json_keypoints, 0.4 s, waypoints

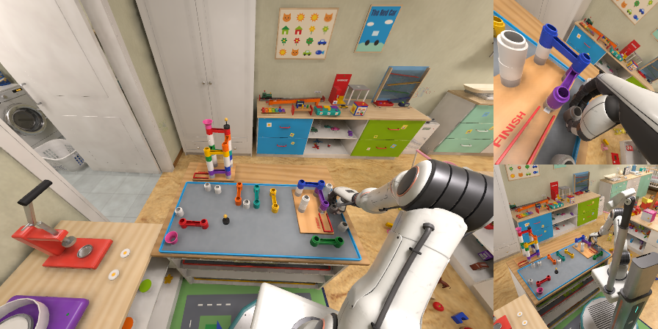R 675 -102 822, 0 -1 -100, 96 29 0, 30, tips 22 42 176, 34 94 178, 9 93 177, -14 58 85, -30 58 77. Base. Camera 21 183 1634, 70 24 -68, 32 -95 0
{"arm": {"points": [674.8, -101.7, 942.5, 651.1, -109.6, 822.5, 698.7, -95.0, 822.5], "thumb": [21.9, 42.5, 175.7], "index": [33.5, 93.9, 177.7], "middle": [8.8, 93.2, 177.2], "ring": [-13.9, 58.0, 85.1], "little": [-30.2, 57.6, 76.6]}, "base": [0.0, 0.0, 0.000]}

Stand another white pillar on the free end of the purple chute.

{"arm": {"points": [674.2, -100.1, 977.7, 657.5, -105.8, 857.8, 691.0, -95.6, 857.7], "thumb": [22.6, 52.6, 173.2], "index": [32.7, 89.2, 176.1], "middle": [8.8, 88.6, 175.7], "ring": [-13.9, 59.1, 80.4], "little": [-30.4, 58.8, 73.1]}, "base": [-0.1, 0.0, 0.000]}
